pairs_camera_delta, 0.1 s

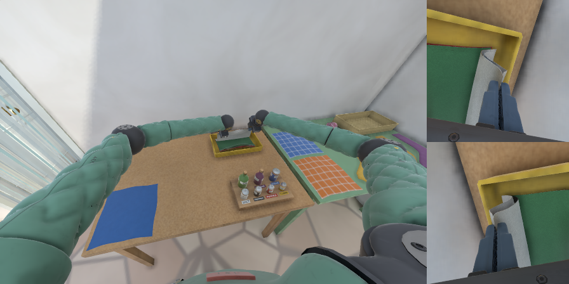R 272 -98 1056, -11 25 96, 17 96 -23, 2. L 53 -64 1023, -11 24 96, -18 -96 22, 2. Base. Head -12 42. Camera 754, 0 -73 -68

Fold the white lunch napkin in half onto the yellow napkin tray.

R: position x=+3 y=+16 z=-1 rotation rx=+0.9 ry=-0.1 rz=+0.2 grip=-2 | L: position x=+2 y=+16 z=-1 rotation rx=+0.9 ry=-0.4 rz=+0.4 grip=-1 | base forward=+0 left=+0 turn_left=+0.0
